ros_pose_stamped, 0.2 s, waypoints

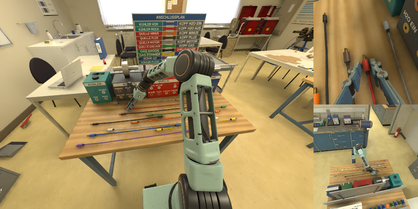R 589 237 26, 1 57 -82, 100 0 1, 25. Base. Head -9 41. Camera 3 122 546, 74 -11 -66, -15 -99 0
pose: {position: {x: 0.5892, y: 0.2366, z: 0.0261}, orientation: {x: -0.674, y: -0.676, z: -0.215, w: 0.208}}
gripper: {position: 0.0249}
base: {forward: 0.0000, left: 0.0000, turn_left: 0.000}
head: {pan: -0.151, tilt: 0.720}

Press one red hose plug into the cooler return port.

pose: {position: {x: 0.5892, y: 0.2367, z: 0.0262}, orientation: {x: -0.674, y: -0.676, z: -0.214, w: 0.207}}
base: {forward: -0.0001, left: 0.0000, turn_left: 0.000}
head: {pan: -0.148, tilt: 0.720}
